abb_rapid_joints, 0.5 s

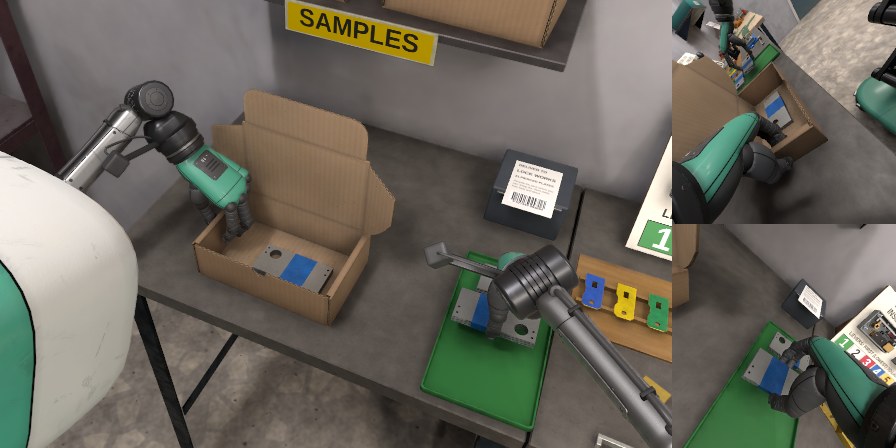R joints 82 61 -88 103 53 -56 51, 566 -245 900, 1 0 -100, 100 4 1, 47, tips 15 16 124, 23 79 125, 6 79 125, -10 40 61, -21 40 55. L joints 47 21 -17 75 65 -99 -72, 544 174 884, 3 1 -100, 1 100 1, 4, tips 13 -37 123, 22 -56 124, 5 -56 124, -10 -44 55, -22 -42 51. Torso joints 263. Base. Camera 36 -227 1549, 64 27 -71, 42 -91 3
T_ROB_R: MoveAbsJ [82.5,60.9,-87.9,103.2,52.8,-55.7,51.4], vmax, fine, tool0;
T_ROB_R: g_MoveTo 47.3;
T_ROB_R: Set_thumb [15.4,16.4,124.2];
T_ROB_R: Set_index [23.2,78.7,125.3];
T_ROB_R: Set_middle [6.2,78.6,125.1];
T_ROB_R: Set_ring [-9.6,40.3,60.8];
T_ROB_R: Set_little [-20.8,40.2,55.0];
T_ROB_L: MoveAbsJ [46.8,21.4,-17.1,74.8,65.0,-99.4,-71.5], vmax, fine, tool0;
T_ROB_L: g_MoveTo 3.7;
T_ROB_L: Set_thumb [13.1,-37.0,123.4];
T_ROB_L: Set_index [22.3,-55.6,124.1];
T_ROB_L: Set_middle [5.1,-55.6,124.1];
T_ROB_L: Set_ring [-9.9,-43.6,55.0];
T_ROB_L: Set_little [-22.0,-42.1,51.2];
Set_torso [262.9];
Set_base [0.0,0.0,0.0];

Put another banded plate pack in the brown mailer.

T_ROB_R: MoveAbsJ [87.4,53.4,-85.6,115.8,50.5,-73.0,66.5], vmax, fine, tool0;
T_ROB_R: g_MoveTo 32.4;
T_ROB_R: Set_thumb [18.0,46.5,116.0];
T_ROB_R: Set_index [21.8,61.4,122.1];
T_ROB_R: Set_middle [6.0,62.4,120.8];
T_ROB_R: Set_ring [-9.6,41.3,57.2];
T_ROB_R: Set_little [-21.1,41.3,51.5];
T_ROB_L: MoveAbsJ [46.8,21.2,-17.3,73.7,64.9,-99.0,-72.0], vmax, fine, tool0;
T_ROB_L: g_MoveTo 0.0;
T_ROB_L: Set_thumb [13.3,-65.0,110.3];
T_ROB_L: Set_index [20.7,-44.1,119.4];
T_ROB_L: Set_middle [5.0,-44.2,118.0];
T_ROB_L: Set_ring [-10.1,-42.7,55.8];
T_ROB_L: Set_little [-21.4,-41.6,51.1];
Set_torso [262.1];
